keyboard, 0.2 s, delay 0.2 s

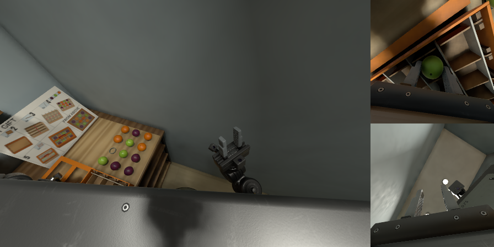R 122 300 158, -29 -94 19, -84 15 -51, 40. L -507 711 44, 0 100 0, 90 0 44, 47. Base. Camera 781, 0 83 56, 100 0 0

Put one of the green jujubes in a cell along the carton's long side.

L> f1 x5
